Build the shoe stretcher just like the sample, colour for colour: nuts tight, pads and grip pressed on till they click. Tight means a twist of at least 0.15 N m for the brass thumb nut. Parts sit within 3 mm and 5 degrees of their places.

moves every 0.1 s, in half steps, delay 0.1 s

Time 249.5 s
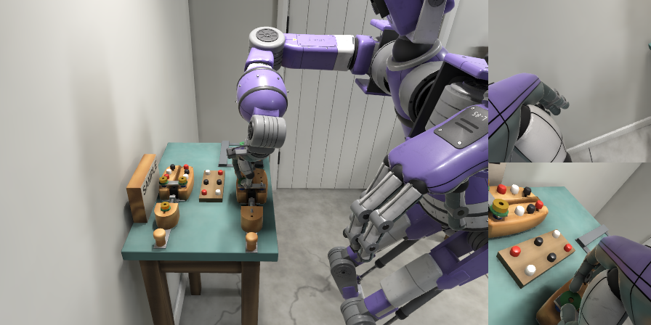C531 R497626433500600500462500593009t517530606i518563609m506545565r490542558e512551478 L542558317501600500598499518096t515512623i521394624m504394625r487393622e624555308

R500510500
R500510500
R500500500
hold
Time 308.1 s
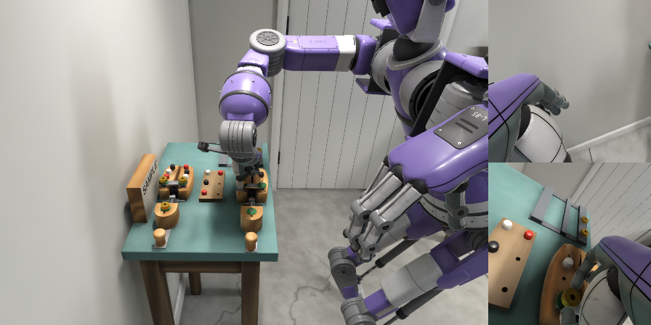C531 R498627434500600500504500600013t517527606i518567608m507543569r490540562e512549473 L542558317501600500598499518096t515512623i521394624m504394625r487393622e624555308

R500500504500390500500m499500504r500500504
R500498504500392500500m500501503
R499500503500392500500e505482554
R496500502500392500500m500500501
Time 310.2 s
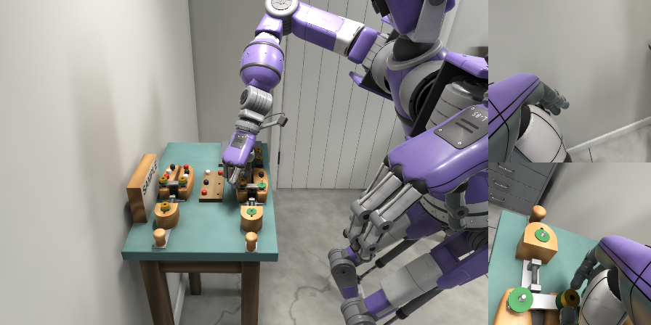C531 R497627434500600500453500412010t517529606i518565608m506543574r490540566e524533512 L542558317501600500598499518096t515512623i521394624m504394625r487393622e624555308

R501502502499504498500t500499500i501495500
R500502500500508500500i501495500e503522516
R500502500502516499500i500499500
R503502501502536499500t500504499i500497498m500500499r500500499
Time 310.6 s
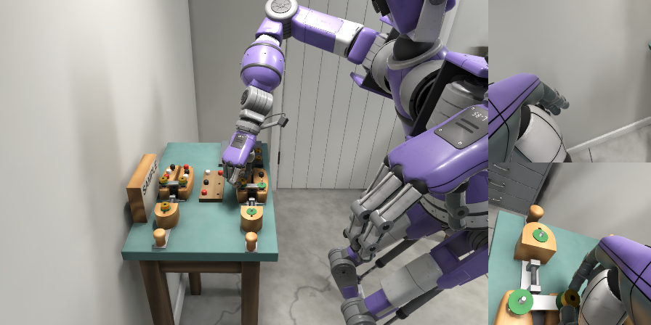C531 R496627434500600500447500415009t517528606i518561608m506543574r490540566e525537514 L542558317501600500598499518096t515512623i521394624m504394625r487393622e624554308

R503502501500558500500t501509497i501493496m500500497r500500497
R501500502501582502500t501511496i502491495e493562503
R501500502501602502500i502491495m500500497r500500497
R500498500501608502500t501510496i502489495m500500497r500500497e465542443
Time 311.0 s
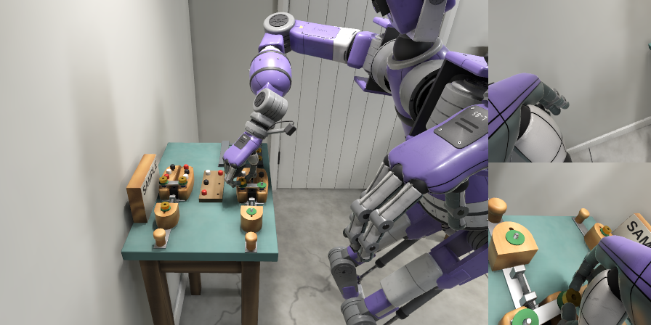C531 R497628435501600500410501457006t517531606i519560607m506543571r490540563e523550515 L542558317501600500598499518096t515512623i521394624m504394625r487393622e624555308

R500498500501610502500m500500497e458526416
R500498500501612502500m500500497r500500497e459520402
R500498500501614502500m500500497
R501500497503612501500m500500497r500501497e474522407
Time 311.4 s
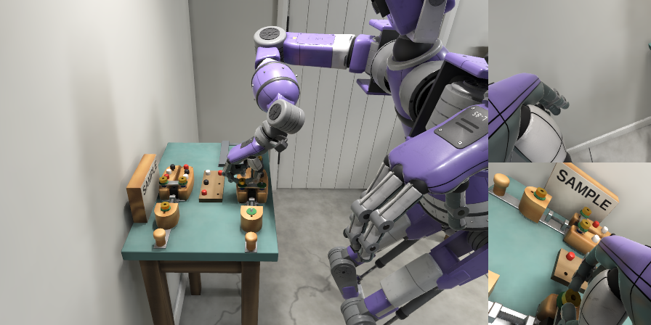C531 R497628435501600499407501537005t517531607i519560607m506543567r490540559e516556497 L542558317501600500598499518096t515512623i521394624m504394625r487393622e624555308

R501500497502610499500e480500406
R501500497502610499500t502510495m500501497r500501498e486480415
R500498500502612499500e492468423
R499498498503610501500r500501499e496476434
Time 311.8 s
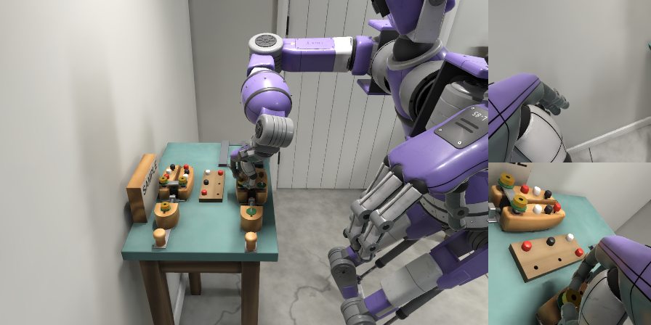C531 R498628435501600499462501593006t517531607i519560607m506544564r490542557e512553480 L542558317501600500598499518096t515512623i521394624m504394625r487393622e624555308

R499500498503610501500e500486452
R499498498500610500500e499500468
R499498498500612500500
R499500498500610500500
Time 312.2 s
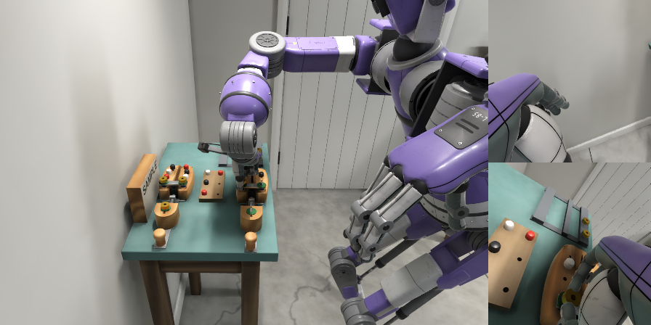C531 R498628434499600500541500591006t518532607i519560608m506544563r490542556e512554473 L542558317501600500598499518096t515512623i521394624m504394625r487393622e624555308

R499500498499612498500
R497498499499612498500
R497498499500614500500e503512549
R498500501500612500500
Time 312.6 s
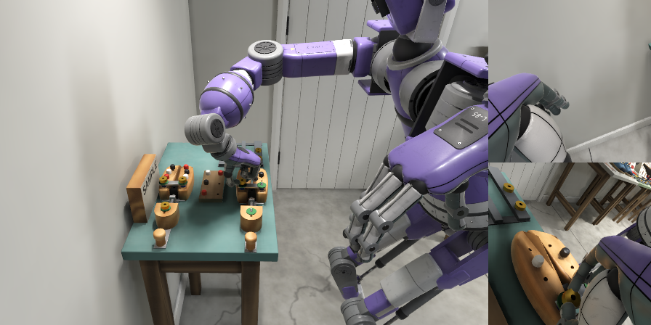C531 R498628434500600501595500532006t518532607i519560608m506544563r490542556e513559479 L542558317501600500598499518096t515512623i521394624m504394625r487393622e624555308

R498500501498612501500
R497498499498612501500
R497498499498606501500
R497498499497568499500
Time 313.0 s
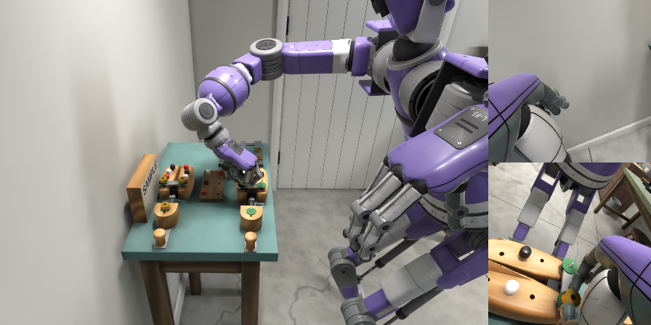C531 R497628434499600501590501455006t518532607i519560608m506544563r490542556e515560496 L542558317501600500598499517096t515512623i521394624m504394625r487393622e624555308

R499498498
hold
R499498498500502500500
hold
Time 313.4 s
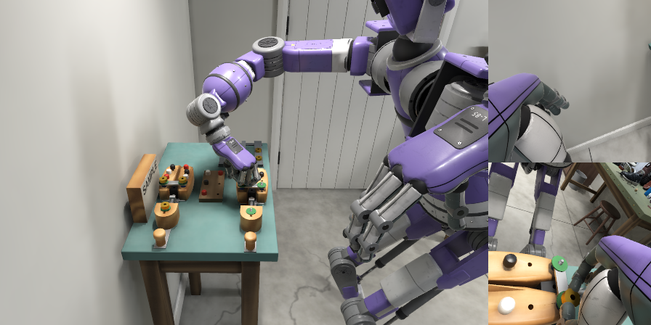C531 R497628434500600500584500445006t518531607i519560608m506544563r490542556e516560499 L542558317501600500598499518096t515512623i521394624m504394625r487393622e624555308

hold
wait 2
R500498500500496500500t500505497i500495497
R500498500500492500500t499500500i500499500
R500498500500486500500t500499500i500501500
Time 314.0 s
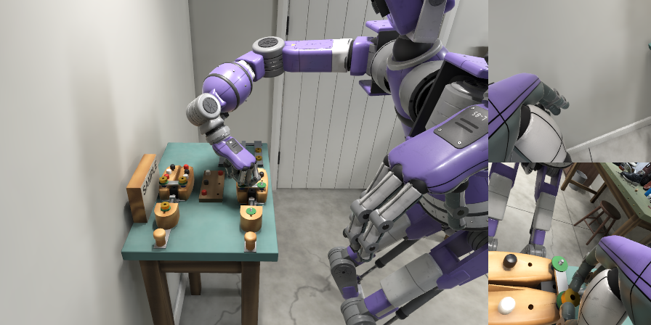C531 R497628434500600500585500447006t518531607i518561608m506544563r490542556e516560499 L542558317501600500598499518096t515512623i521394624m504394625r487393622e624555308

R499500498500476500500t500498500i501501500
R501500497500454500500t500498499i500501499
R502500499501432502500t500497499i500502499
R502500499501410502500t500495501i500503499
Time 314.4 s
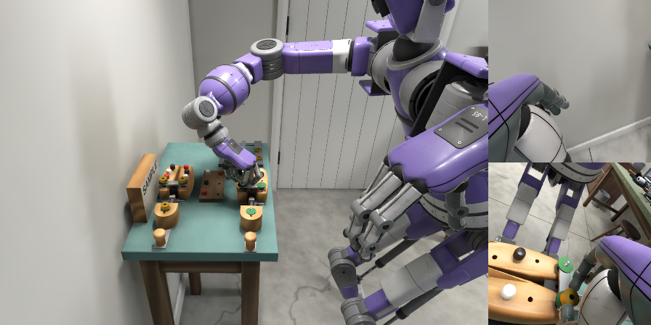C531 R497627433500600499597500477010t518529606i518563608m506544563r490542556e514560491 L542558317501600500598499518096t515512623i521394624m504394625r487393622e624555308

R504500500500396500500t500497500i500503500
R504500500502394499500t499500500i500503500m500500501r500500501
R503500503503392501500i499501500m500499505r500499505
R502500504501392502500m500498507r500498506
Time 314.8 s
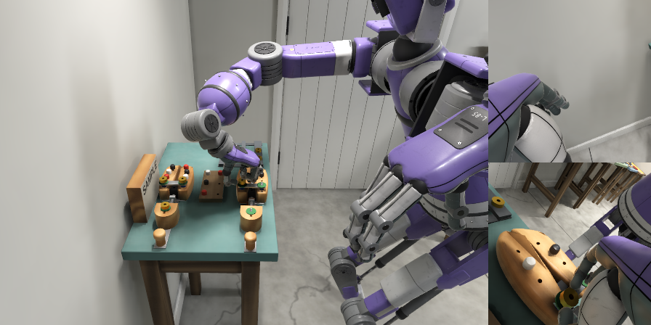C531 R498627434500600499585500552014t518526607i518567608m506544565r490542558e512559477 L542558317501600500598499518096t515512623i521394624m504394625r487393622e624555308

R502500504501394502500m500499507r500498506
R502500504503392501500m500500506r500499505
R501500502501392502500m500501504e500466494
R501500502500390500500r500500502
